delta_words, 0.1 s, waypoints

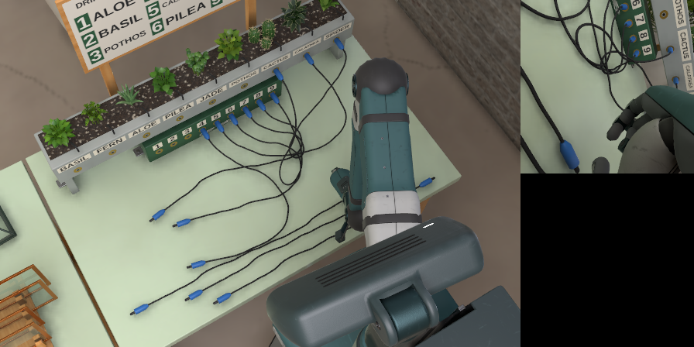R 218 1635 711, 39 88 28, -56 -1 83, 13, tips 17 27 106, 17 67 108, 6 43 74. Base. Camera 1684, -1 91 42, 100 1 0

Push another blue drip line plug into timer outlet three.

R right 3 down 14 tipaway 0 open 1t500499500i500501500m500500499 B500500500
